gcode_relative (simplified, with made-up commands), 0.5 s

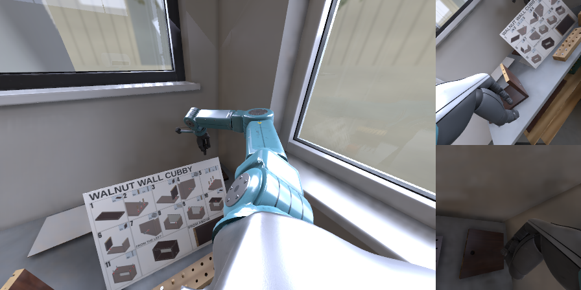R 333 -700 950, -16 19 -97, -3 -98 -19, 0, tips 21 44 80, 18 47 124, 6 44 74. L 449 123 995, -1 0 -100, -54 84 1, 7, tips 15 -31 124, 16 -63 126, 7 -44 75. Base. Head -75 29. Camera 103 -88 1360, 22 -85 -49, -97 -26 0

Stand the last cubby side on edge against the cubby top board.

T1 G91 G1 X-27.9 Y-29.4 Z-41.0 A-1.0 B1.7 C-3.3 S0.0
T2 G91 G1 X0.0 Y0.0 Z0.0 A0.0 B0.0 C0.0 S6.8
